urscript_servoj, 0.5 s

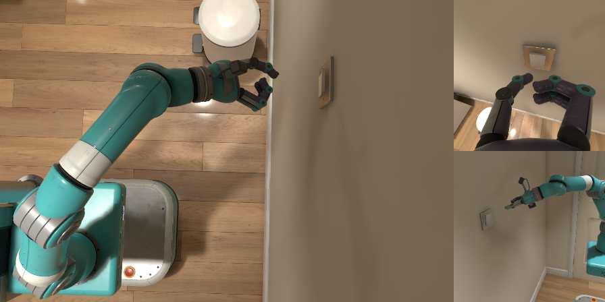R joints -52 29 59 -68 50 138, 531 395 1208, 90 24 -37, 26 -97 0, 0, tips 0 -2 122, 10 11 90, -10 11 91. Torso joints 495. Camera 457 188 1925, 0 9 -100, 100 3 0
servoj([-0.9037, 0.5040, 1.0332, -1.1788, 0.8758, 2.4066])
rq_move(255)
set_thumb([0.000, -0.002, 0.122])
set_index([0.010, 0.011, 0.090])
set_middle([-0.010, 0.011, 0.091])
set_torso([0.495])

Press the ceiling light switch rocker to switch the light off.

servoj([-0.9099, 0.5652, 0.9733, -1.2769, 0.9176, 2.4831])
set_thumb([0.000, -0.001, 0.122])
set_index([0.010, 0.010, 0.091])
set_middle([-0.010, 0.010, 0.091])
